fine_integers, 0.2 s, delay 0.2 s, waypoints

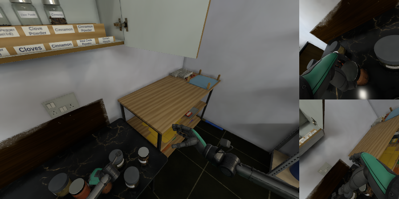R 426 -117 1081, 18 97 -16, 98 -18 1, 96, tips 15 -9 124, 21 103 124, 4 104 125, -13 105 122, -28 101 104. L 358 273 763, 0 1 -100, -25 -97 -1, 66, tips 15 -9 125, 21 -90 126, 3 -90 125, -13 -83 122, -28 -86 109. Base. Head 0 36. Camera 88 0 1529, 81 0 -58, 0 -100 0
42559,-11693,108051,-14630,-12302,-12589,9600,1550,-947,12363,2105,10339,12440,368,10371,12482,-1278,10454,12184,-2762,10100,10410,35837,27297,76345,-31083,4027,59,6581,1545,-890,12465,2093,-8965,12560,321,-8977,12528,-1269,-8264,12174,-2765,-8563,10923,0,0,0,-9,6197

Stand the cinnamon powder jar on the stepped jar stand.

44659,-13245,110591,-14089,-11912,-13016,9575,1545,-1384,12168,2102,10803,12261,374,10839,12377,-1271,10885,12098,-2786,10644,10116,35935,27093,82717,-31116,3954,-133,5156,1884,-5423,11237,2011,-6276,12278,394,-7322,12263,-1191,-8024,12178,-2771,-8567,10921,1,-8,-10,-7,6191
